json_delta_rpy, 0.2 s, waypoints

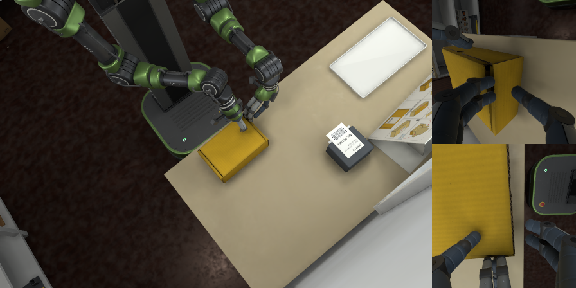R 483 43 917, 0 0 -100, -100 -6 0, 62, tips 0 -41 145, 12 38 146, -12 38 147. L 500 115 896, 11 -68 -72, 3 73 -68, 21, tips 0 19 145, 12 -21 147, -12 -18 146. Base. Camera 1005 -177 2334, -33 7 -94, 59 80 -14

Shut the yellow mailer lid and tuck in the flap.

{"right": {"position": {"x": -0.3, "y": 0.4, "z": -7.5}, "rotation": {"roll": -0.5, "pitch": 6.6, "yaw": 0.0}, "grip": 0.47, "thumb": {"thumb_x": 0.0, "thumb_y": 3.5, "thumb_z": 0.1}, "index": {"index_x": 0.0, "index_y": 0.4, "index_z": 0.0}, "middle": {"middle_x": 0.0, "middle_y": 0.4, "middle_z": 0.0}}, "left": {"position": {"x": -0.8, "y": -0.8, "z": -7.8}, "rotation": {"roll": 1.1, "pitch": 0.0, "yaw": 0.3}, "grip": 0.05, "thumb": {"thumb_x": 0.0, "thumb_y": 0.1, "thumb_z": 0.1}, "index": {"index_x": 0.0, "index_y": 18.0, "index_z": -5.0}, "middle": {"middle_x": 0.0, "middle_y": 1.0, "middle_z": -1.0}}, "base": {"forward": -0.1, "left": -0.1, "turn_left": 0.0}}
